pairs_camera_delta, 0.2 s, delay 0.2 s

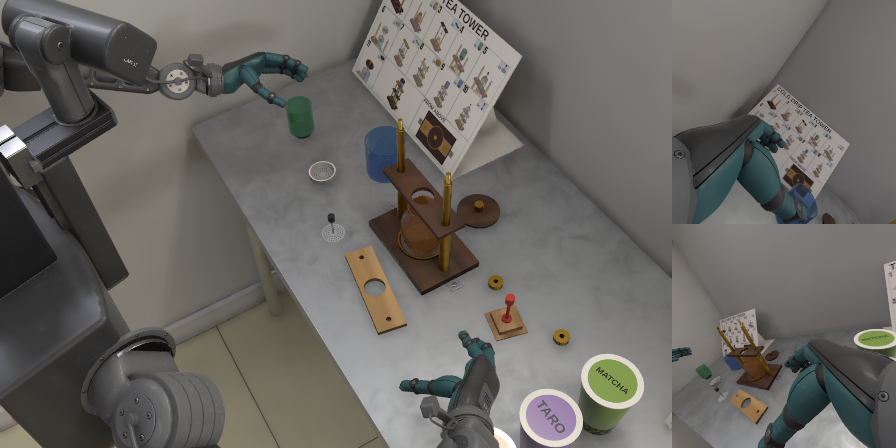R 149 203 1113, -45 -12 88, 78 -52 33, 96, tips 15 -12 123, 21 106 124, 4 106 125, -13 107 122. L -90 -273 1496, 90 44 -5, -40 74 -54, 83, tips 15 2 124, 21 -96 125, 4 -96 125, -12 -97 121. Base. Camera 2010, -8 -62 -78

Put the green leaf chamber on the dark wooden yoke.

R: position x=+0 y=-1 z=+0 rotation rx=+0.0 ry=+0.0 rz=+0.0 | L: position x=-46 y=-10 z=+85 rotation rx=+0.9 ry=-15.2 rz=-5.6 grip=-1 thumb thumb_x=+0 thumb_y=+0 thumb_z=+0 index index_x=+0 index_y=+0 index_z=+0 middle middle_x=+0 middle_y=+1 middle_z=+0 ring ring_x=+0 ring_y=+0 ring_z=+0 | base forward=+0 left=+0 turn_left=+0.0
